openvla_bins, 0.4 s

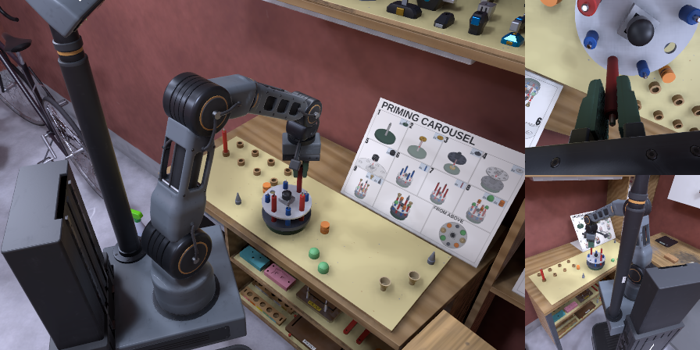R 100 -13 1207, 2 77 64, -100 0 3, 13. Base. Camera 922, -2 -77 -64

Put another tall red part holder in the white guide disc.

128 134 133 128 128 128 0 128 128 128
